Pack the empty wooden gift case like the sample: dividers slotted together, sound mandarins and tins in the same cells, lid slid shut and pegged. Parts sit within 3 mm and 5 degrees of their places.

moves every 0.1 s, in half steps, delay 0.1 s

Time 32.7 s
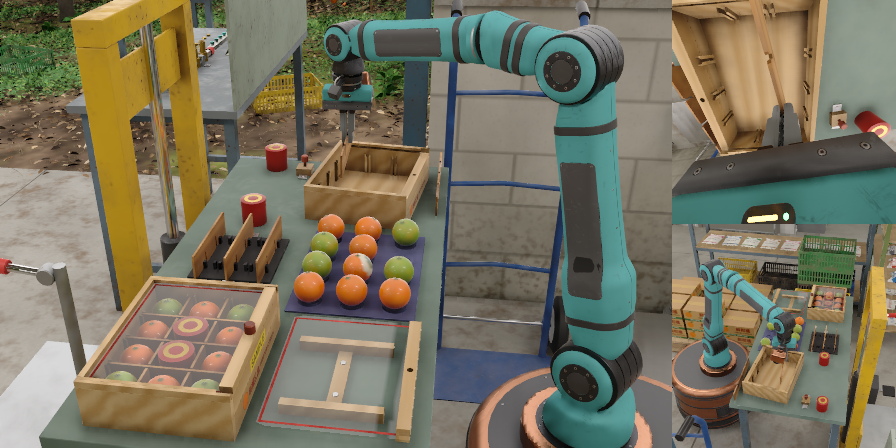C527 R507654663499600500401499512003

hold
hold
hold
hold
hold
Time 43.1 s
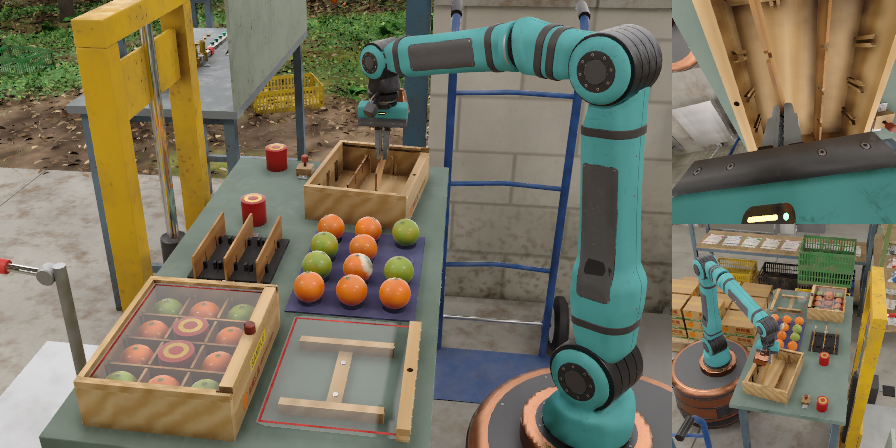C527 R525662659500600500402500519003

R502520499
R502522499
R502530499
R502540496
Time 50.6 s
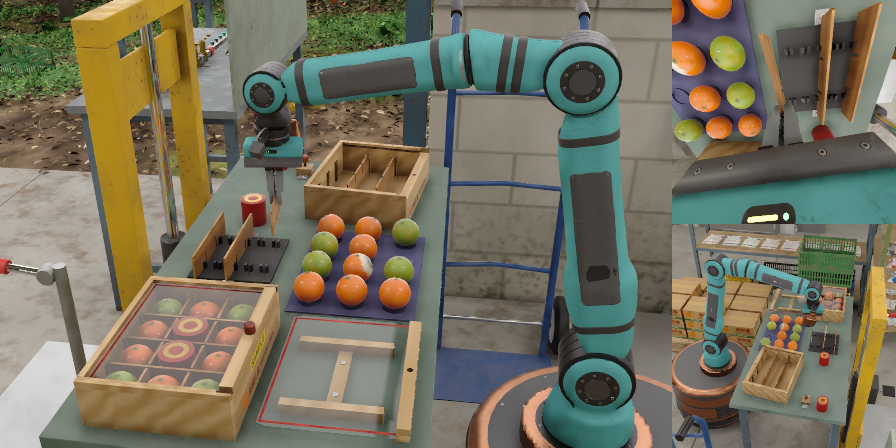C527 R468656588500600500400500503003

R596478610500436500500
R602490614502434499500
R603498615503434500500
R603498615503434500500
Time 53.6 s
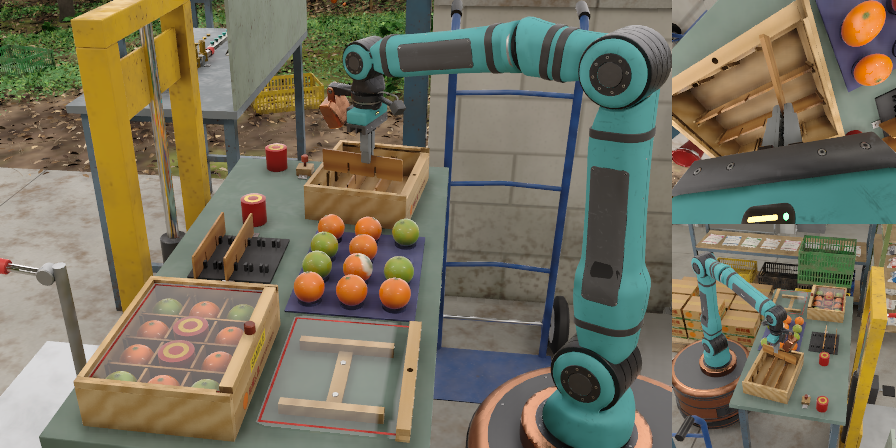C527 R516658643500600500452500412003

R500524500504474505500
R501518502501468502500
R502516503500470500500
R503518500500482500500
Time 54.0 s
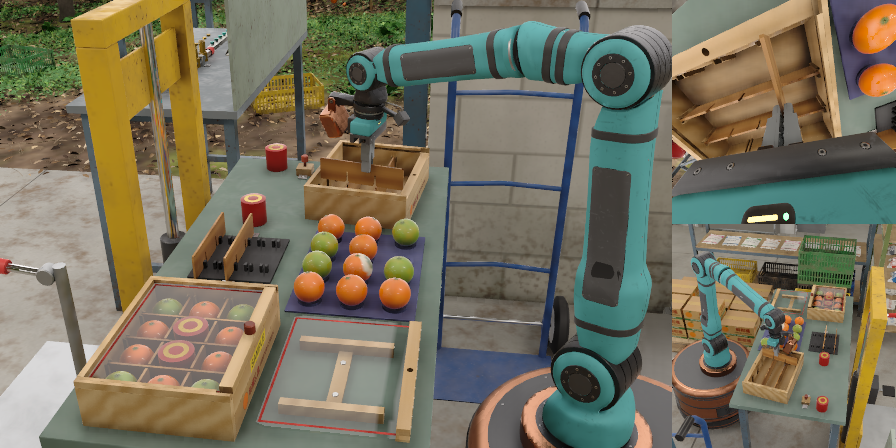C527 R516663643497600501464500407003

R503522500
R502530499
R502540499
R500548497
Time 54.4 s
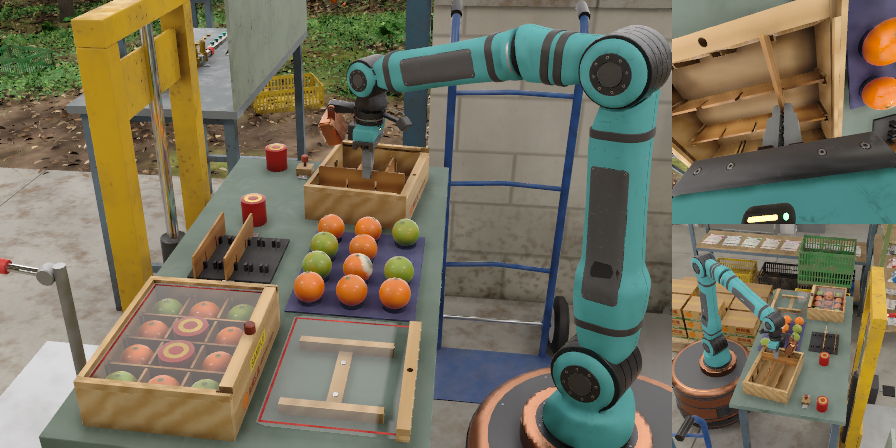C527 R516667643497600501472500404003

R500550497
R500540497
R502526499
R503512498
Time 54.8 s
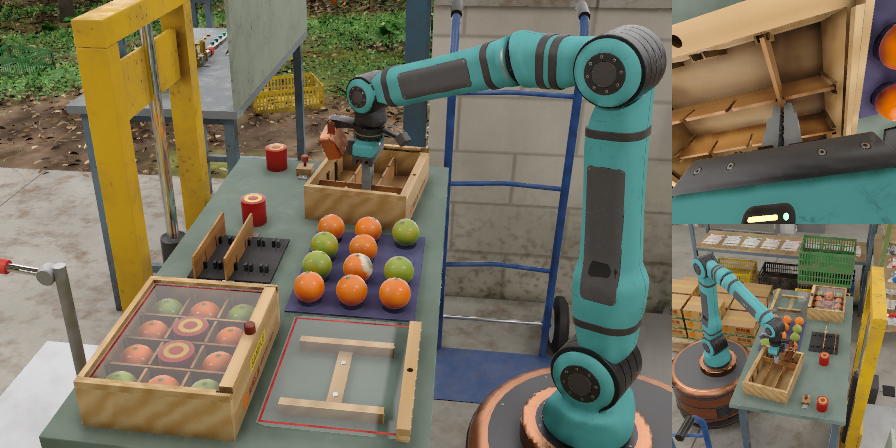C527 R516676643497600501472500404003

hold
hold
hold
hold
R502498499
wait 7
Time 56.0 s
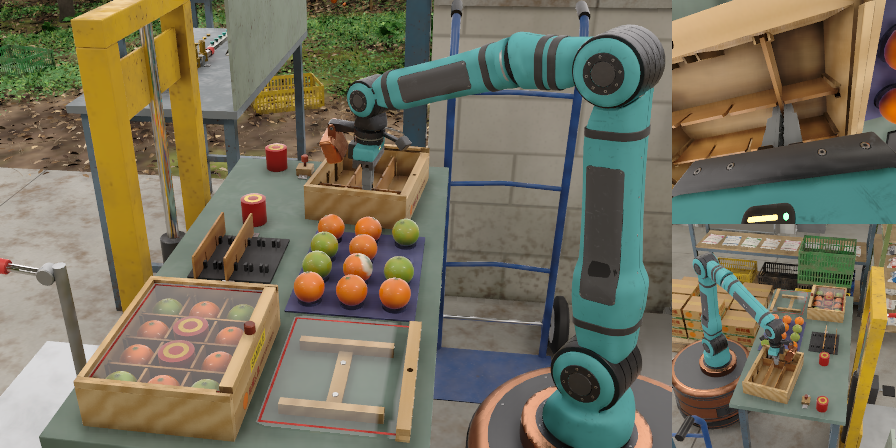C527 R516678644497600501471500404003

R500498497500500500517
hold
R500500497
hold
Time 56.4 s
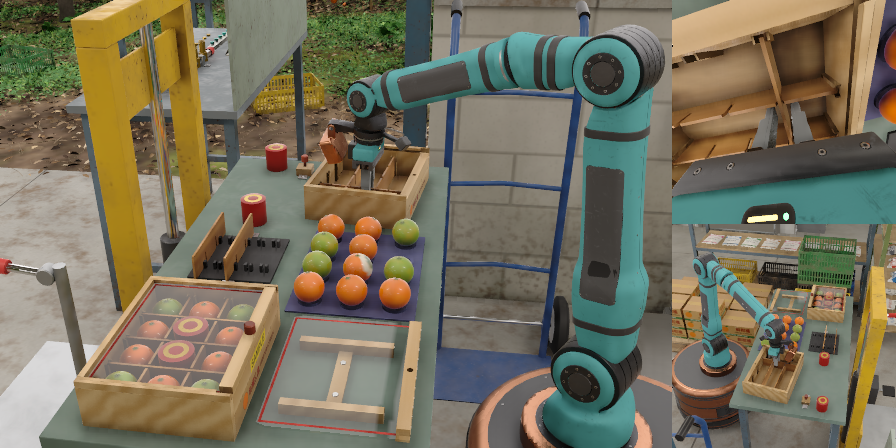C527 R516678643497600501471500404020

R502492499
R502466499
R499438496
R484412482500510500500
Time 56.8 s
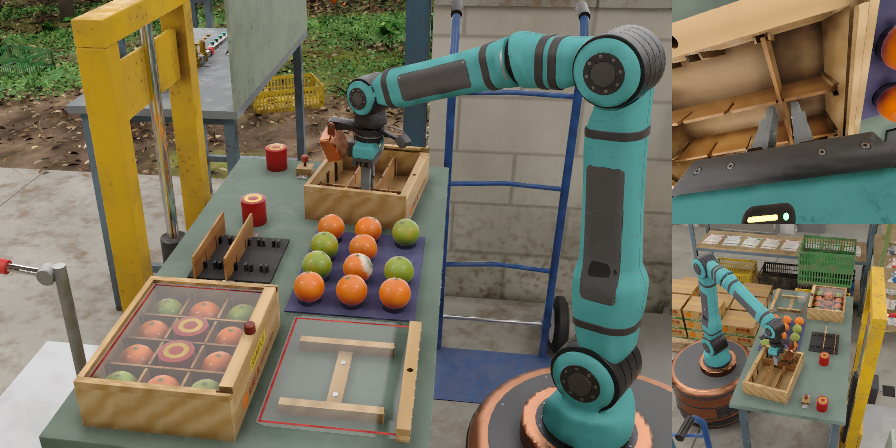C527 R516675644497600501471500404020

R465406464500522500500
R433424438500542500500
R407454417499556498500
R388480402499568498500
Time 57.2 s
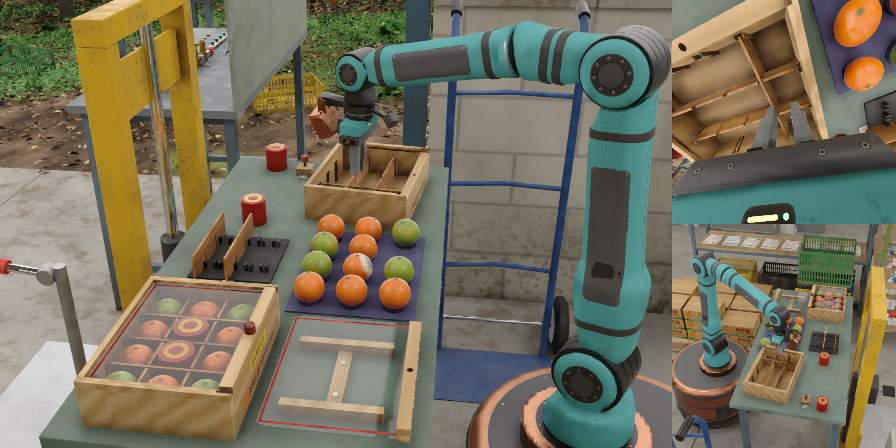C527 R508660636497600502456500410020

R383492396499572498500
R382496391497572500500
R380496392497572500506
R380498392498574501500
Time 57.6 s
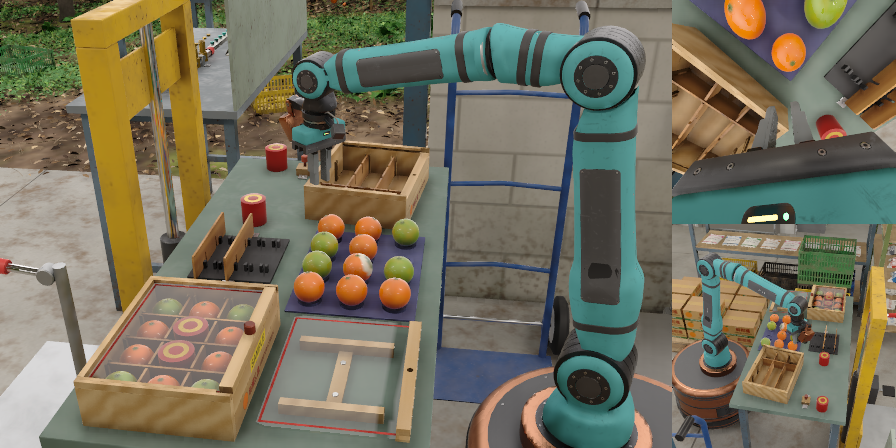C527 R487659618499600502422500438020

R380498392498574501500
R383500396498572501500
R385504399497570500500
R393516405497566500500
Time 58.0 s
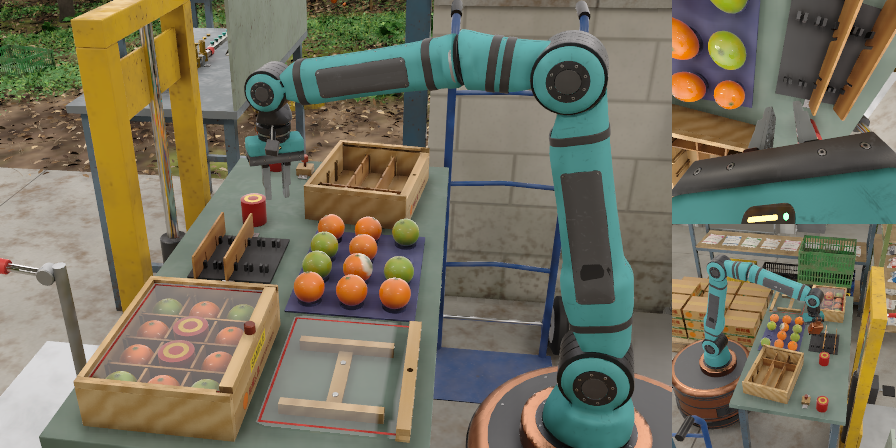C527 R465659599500600502402500479026

R406526416497560502500
R432540436497544502500
R457544460498528501500
R481534482
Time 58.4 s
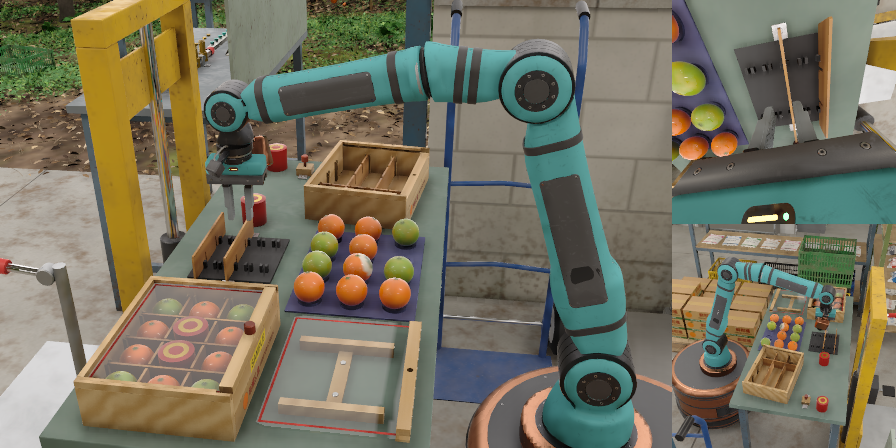C527 R449665586500600501401500512026

hold
hold
hold
R500498500
hold
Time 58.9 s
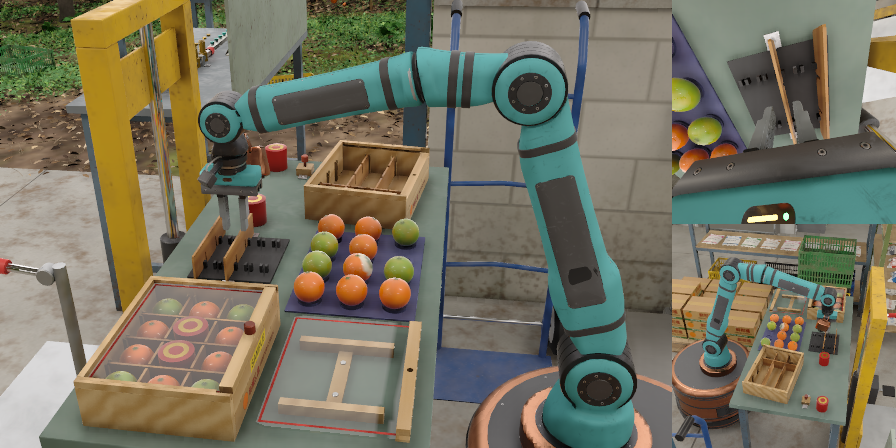C527 R448668584500600500401500516026

hold
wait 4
R504498502
hold
hold
